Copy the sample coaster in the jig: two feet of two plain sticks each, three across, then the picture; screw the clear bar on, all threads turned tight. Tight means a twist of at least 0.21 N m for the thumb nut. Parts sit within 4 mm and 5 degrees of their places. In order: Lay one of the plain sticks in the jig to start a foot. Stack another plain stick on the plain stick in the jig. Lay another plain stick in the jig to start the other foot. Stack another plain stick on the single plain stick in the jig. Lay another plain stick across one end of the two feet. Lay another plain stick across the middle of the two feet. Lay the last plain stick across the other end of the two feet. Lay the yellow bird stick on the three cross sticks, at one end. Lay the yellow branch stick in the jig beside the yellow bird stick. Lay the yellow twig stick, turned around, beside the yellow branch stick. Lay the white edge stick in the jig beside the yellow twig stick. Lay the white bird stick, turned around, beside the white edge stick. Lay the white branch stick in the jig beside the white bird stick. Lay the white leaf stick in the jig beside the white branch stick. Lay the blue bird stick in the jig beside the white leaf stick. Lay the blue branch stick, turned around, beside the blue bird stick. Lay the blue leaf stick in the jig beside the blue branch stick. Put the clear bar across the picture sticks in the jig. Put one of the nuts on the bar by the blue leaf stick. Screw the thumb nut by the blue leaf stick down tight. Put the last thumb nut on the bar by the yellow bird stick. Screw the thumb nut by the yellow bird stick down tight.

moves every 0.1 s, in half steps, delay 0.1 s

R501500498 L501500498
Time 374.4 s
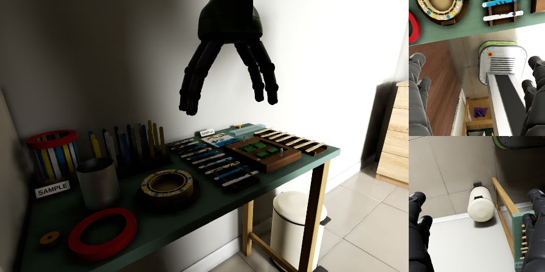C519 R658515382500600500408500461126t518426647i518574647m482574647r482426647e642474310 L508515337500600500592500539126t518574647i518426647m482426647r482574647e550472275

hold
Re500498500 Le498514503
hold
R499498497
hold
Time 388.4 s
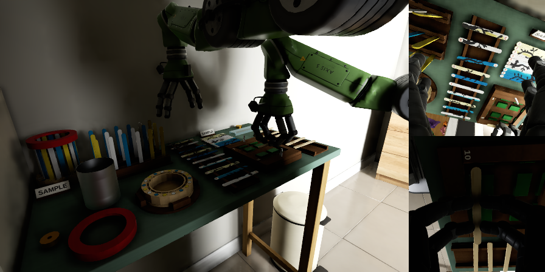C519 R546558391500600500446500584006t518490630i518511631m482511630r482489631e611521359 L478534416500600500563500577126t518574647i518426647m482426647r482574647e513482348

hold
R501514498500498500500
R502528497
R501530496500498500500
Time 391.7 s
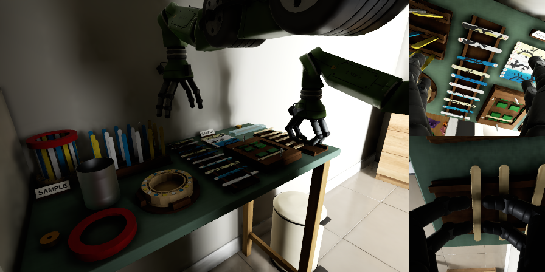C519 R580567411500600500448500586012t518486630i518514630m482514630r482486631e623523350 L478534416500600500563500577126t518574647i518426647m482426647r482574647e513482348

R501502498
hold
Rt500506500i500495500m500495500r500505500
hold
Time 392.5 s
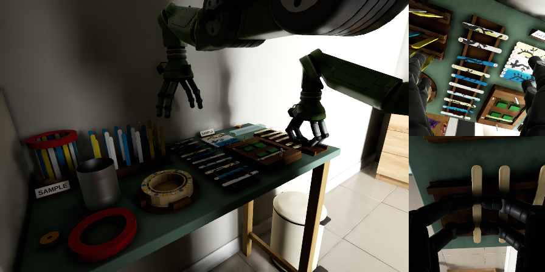C519 R580568411500600500448500586006t518490631i518512631m482511631r482489631e624523350 L478534416500600500563500577126t518574647i518426647m482426647r482574647e513482348

R501492498
R501474498i500495497
R497454498
R490438493
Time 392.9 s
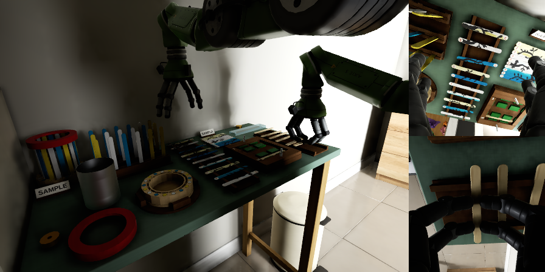C519 R580564411500600500448500586005t518489630i518511631m482511631r482489631e623522350 L478534416500600500563500577126t518574647i518426647m482426647r482574647e513482348

R474440482
R450460466
R431482455
R418492449500498500500
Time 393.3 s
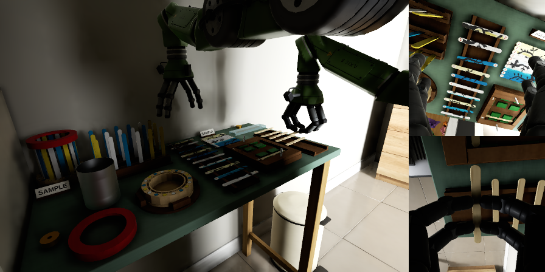C519 R572554406500600500448500586005t518489630i518511631m482511631r482489631e622519353 L479534416500600500563500577126t518574647i518426647m482426647r482574647e513482348

R415496447
R416498445499496502500
R423500450
R434504455
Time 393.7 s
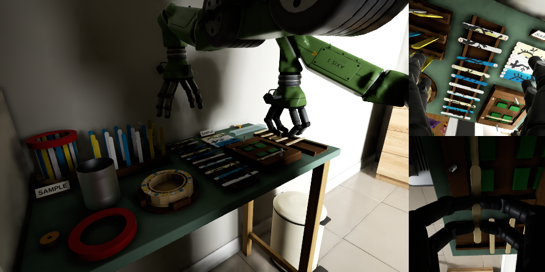C519 R555554396501600501447500585005t518489630i518511631m482511631r482489631e617519357 L478534416500600500563500577126t518574647i518426647m482426647r482574647e513482348

R452510467
R475516483
R492516494
hold
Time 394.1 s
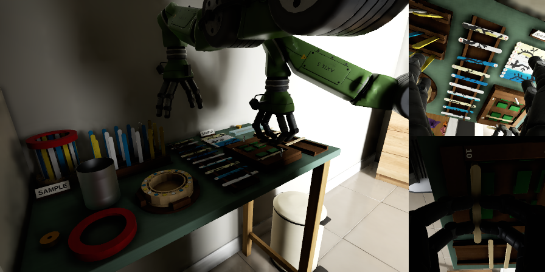C519 R546557390501600500447500585005t518489630i518511631m482511631r482489631e611521359 L478534416500600500563500577126t518574647i518426647m482426647r482574647e513482348

hold
hold
R503514499500498500500
R503528499500496500500
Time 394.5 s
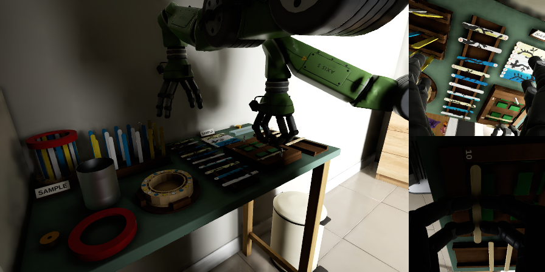C519 R546557390500600500447500585005t518489630i518511631m482511631r482489631e611521359 L478534416500600500563500577126t518574647i518426647m482426647r482574647e513482348

R501532498
R501526498
R501520498
R503514499i500497498m500496498r500504498
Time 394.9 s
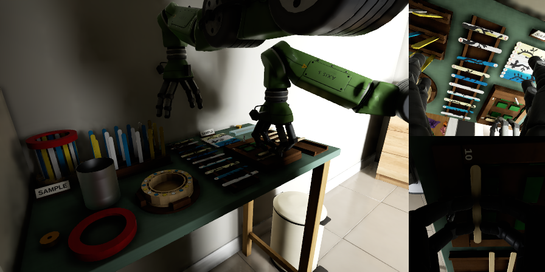C519 R546563390500600500445500584005t518489630i518511631m482511631r482489631e613523358 L478534416500600500563500577126t518574647i518426647m482426647r482574647e513482348

Rt500501499i500499499m500499499r500501499
Rt500499500i500501500m500501500r500499500
Rt500498500m500502500r500498500
Rt500497500i500502500m500503500r500497500
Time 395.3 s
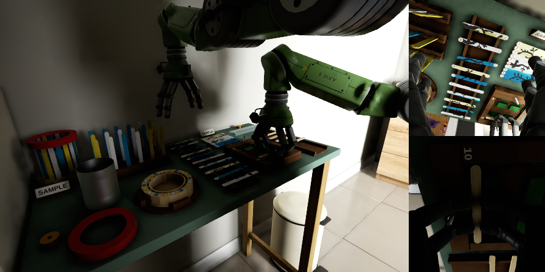C519 R546565391500600500445500584006t518489630i518511630m482511630r482489631e613524358 L478534416500600500563500577126t518574647i518426647m482426647r482574647e513482348

Rt500497500i500503500m500503500r500497500
hold
hold
R501496498
R501480498
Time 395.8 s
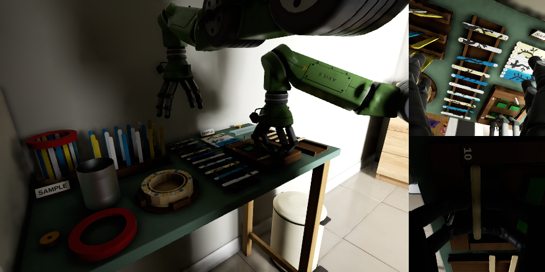C519 R546565391500600500445500584012t518486630i518514631m482514631r482486630e613524358 L478534416500600500563500577126t518574647i518426647m482426647r482574647e513482348

R503460499500498500500
R508444506
R517440514
R537462535
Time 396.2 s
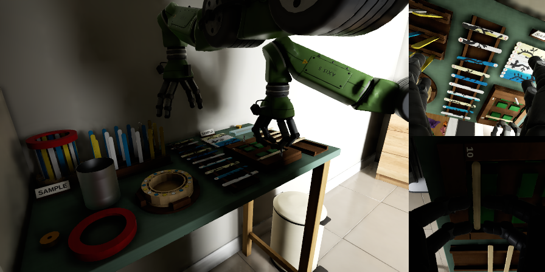C519 R547558391500600500444500583012t518486630i518514631m482514631r482486630e612522359 L478534416500600500563500577126t518574647i518426647m482426647r482574647e513482348

R558486554500498500500
R575502568
R580506574501498498500
R581508577501496498500
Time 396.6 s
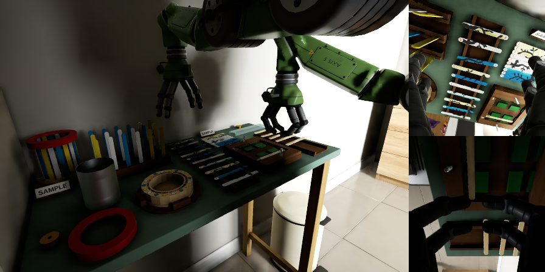C519 R558553401499600500444500583012t518486630i518514631m482514631r482486630e616519358 L478534416500600500563500577126t518574647i518426647m482426647r482574647e513482348

R579512573
R563530557
R542546538
R521548519
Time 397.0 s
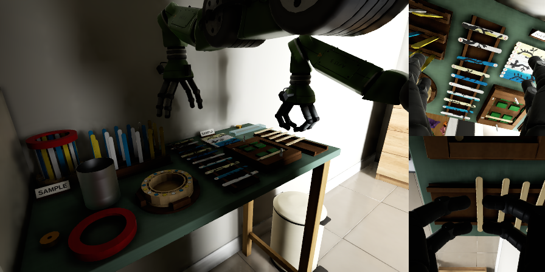C519 R572556414500600499442500582012t518486630i518514631m482514631r482486630e618520358 L478534416500600500563500577126t518574647i518426647m482426647r482574647e513482348

R507538507
R500520500
R501506498
hold
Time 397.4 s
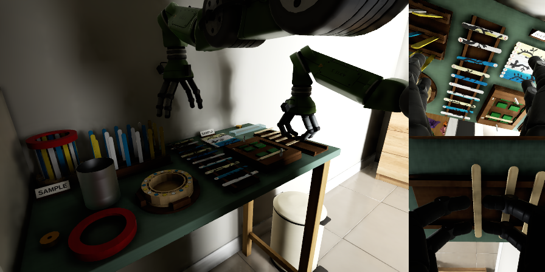C519 R576565418500600500442500582012t518486630i518514631m482514631r482486630e618522357 L478534416500600500563500577126t518574647i518426647m482426647r482574647e513482348

hold
R500506500500498500500
R498512499
R498514499
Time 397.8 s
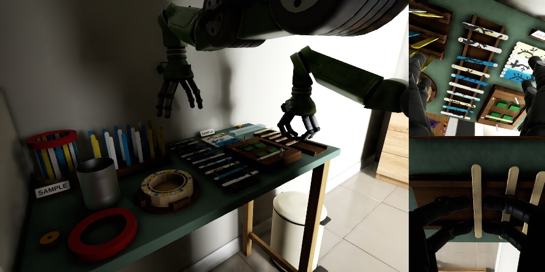C519 R576565418500600500442500582012t518486630i518514631m482514631r482486630e618522357 L479534416500600500563500577126t518574647i518426647m482426647r482574647e513482348

R500510500
R500506500
R501502498
hold
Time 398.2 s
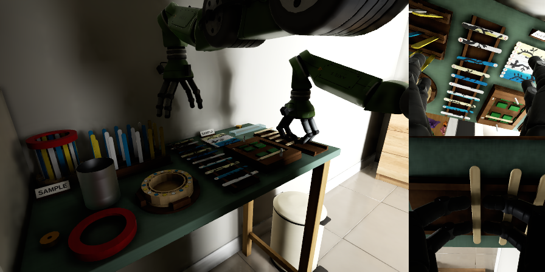C519 R575568418500600500442500581012t518486630i518514631m482514631r482486630e618523357 L478534416500600500563500577126t518574647i518426647m482426647r482574647e513482348

Rt500504500i500497500m500497500r500503500
Rt500506500i500495500m500495500r500505500
hold
Rt500501500i500498500m500495500r500505500
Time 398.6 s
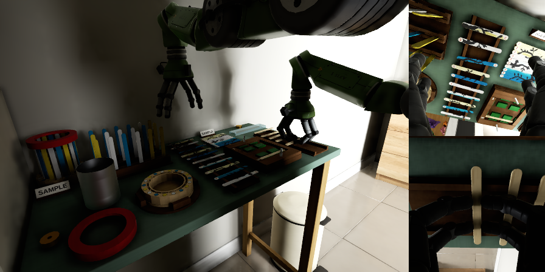C519 R575568418500600500441500581006t518490631i518512631m482512631r482489631e619523357 L479534416500600500563500577126t518574647i518426647m482426647r482574647e513482348

Rt500500499i500498499m500498499r500502499
Rt500502498i500495497m500495497r500505497
R501498498
R501482498
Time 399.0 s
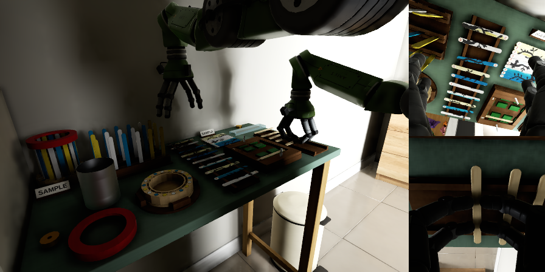C519 R575568418500600500442500581006t518490630i518511631m482511631r482489631e618523357 L478534416500600500563500577126t518574647i518426647m482426647r482574647e513482348

R499462497
R491442496
R478436493
R450450488500502500500
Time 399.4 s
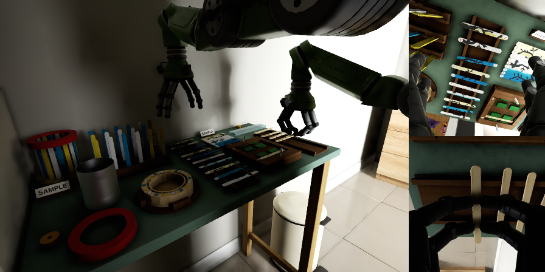C519 R574559418500600500442500581005t518490630i518511631m482511631r482489631e618521358 L479534416500600500563500577126t518574647i518426647m482426647r482574647e513482348

R426474481500504500500
R406490477500504500500
R400496476
R399496475499504502500
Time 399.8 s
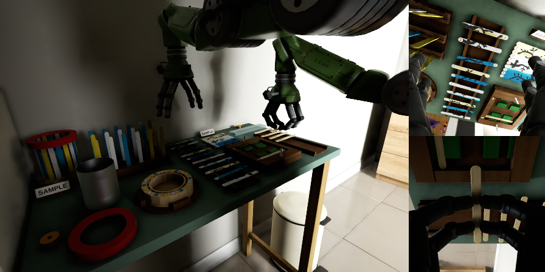C519 R558554414501600500443500582005t518490630i518511631m482511631r482489631e611519364 L479534416500600500563500577126t518574647i518426647m482426647r482574647e513482348

R402496474499504502500
R412500476
R429504480501502503500
R456512487
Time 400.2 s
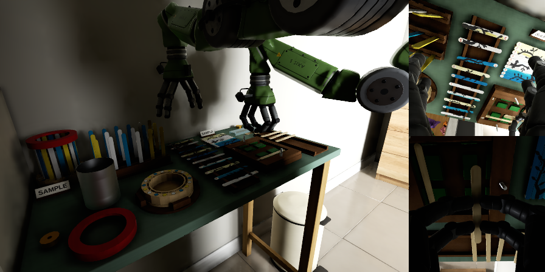C519 R538554410501600500445501583005t518490630i518511631m482511631r482489631e599518369 L478534416500600500563500577126t518574647i518426647m482426647r482574647e513482348

R480518494
R497514498
R501504498
Re503476499
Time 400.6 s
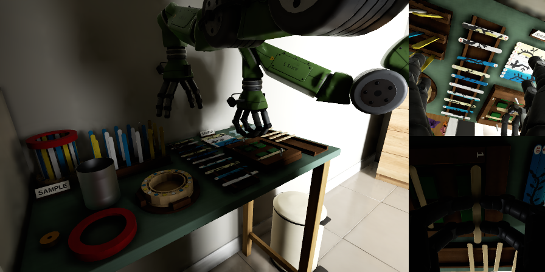C519 R534557409500600500445500584005t518490630i518511631m482511631r482489631e596519370 L478534416500600500563500577126t518574647i518426647m482426647r482574647e513482348

Re503474499
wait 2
R503514499
R503528499
R503532499500498500500
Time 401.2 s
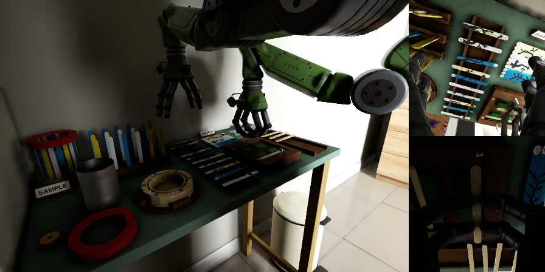C519 R534558409500600500446500584005t518490630i518511631m482511631r482489631e596519369 L478534416500600500563500577126t518574647i518426647m482426647r482574647e513482348

R503526499
R504518498
R503512499i500497498m500497498r500503498
R503508499t500501499i500499499m500499499r500501499
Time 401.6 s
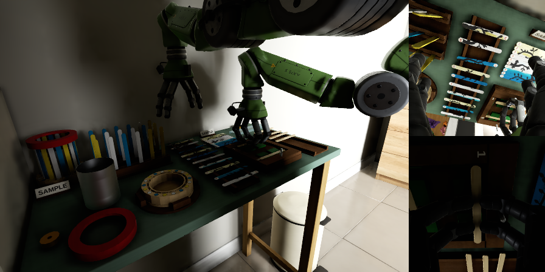C519 R534564409500600500445500583005t518490630i518511631m482511631r482489631e598520369 L478534416500600500563500577126t518574647i518426647m482426647r482574647e513482348

Rt500499500i500501500m500501500r500499500
Rt500498500i500502500m500502500
Rt500497500i500503500m500503500r500497500
R501498498t500497500i500503500r500497500
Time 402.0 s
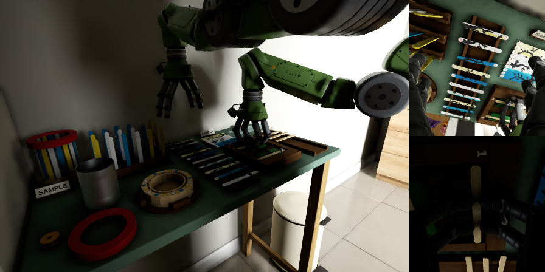C519 R534565409500600500445500583006t518489630i518511630m482511630r482489631e598520369 L478534416500600500563500577126t518574647i518426647m482426647r482574647e513482348

Ri500503501m500503501
Rm500503501
R501496498m500502501
R501478498
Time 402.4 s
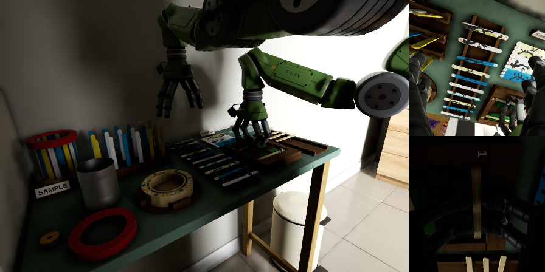C519 R534565409500600500445500583012t518486630i518514630m482514630r482486631e598520369 L478534416500600500563500577126t518574647i518426647m482426647r482574647e513482348

R503458499
R509444504
R522442510m500499500
R547460523
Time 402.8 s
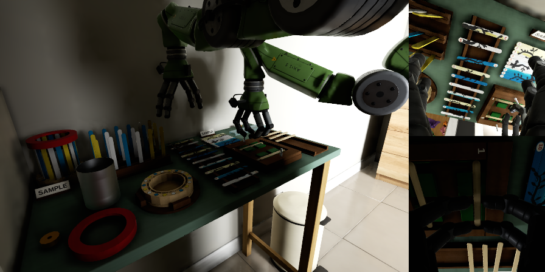C519 R535558409500600500445500583013t518486630i518515631m482515631r482486631e597519369 L478534416500600500563500577126t518574647i518426647m482426647r482574647e513482348

R571486534
R592504543
R600508549
R602508550
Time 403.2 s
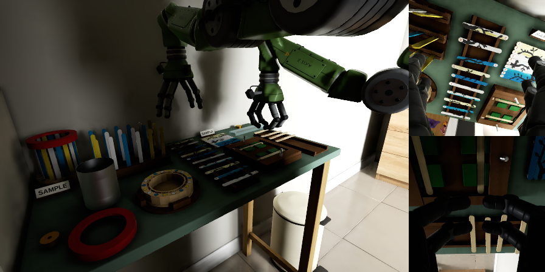C519 R551554417499600500445500583013t518486630i518515631m482514631r482486631e603519369 L478534416500600500563500577126t518574647i518426647m482426647r482574647e513482348

R595510548
R576530537
R554550524
R525550512
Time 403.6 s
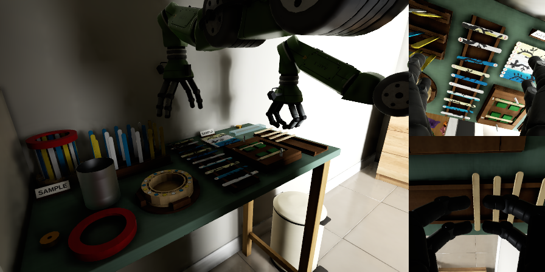C519 R568558426499600500445500583013t518486630i518515631m482514631r482486631e611520367 L479534416500600500563500577126t518574647i518426647m482426647r482574647e513482348

R509538504501498498500
R501520498
hold
hold
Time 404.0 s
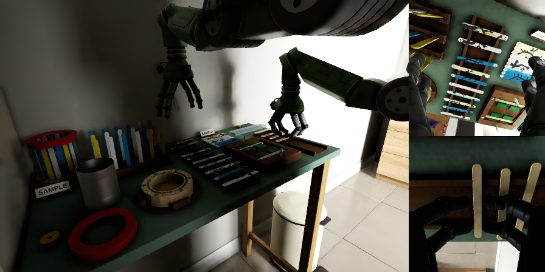C519 R570565427500600500444500583013t518486630i518515631m482514631r482486631e613523366 L478534416500600500563500577126t518574647i518426647m482426647r482574647e513482348

hold
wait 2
R500506500
R500512500500502500500
R500514500
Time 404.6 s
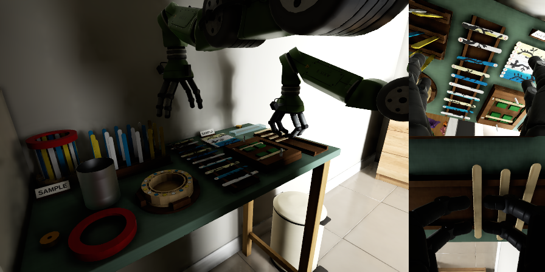C519 R570565427500600500444500583013t518486630i518515631m482514631r482486631e613523365 L478534416500600500563500577126t518574647i518426647m482426647r482574647e513482348

R500510500
R500506500
hold
hold
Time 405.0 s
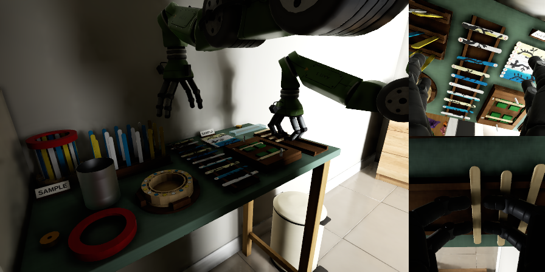C519 R570568427500600500445500583013t518486630i518515631m482514631r482486631e613523365 L478534416500600500563500577126t518574647i518426647m482426647r482574647e513482348

Rt500503500i500497500m500497500r500503500
Rt500505500i500495500m500495500r500505500
Ri500495500m500495500r500505500
Rt500504501i500495500m500494500r500505500
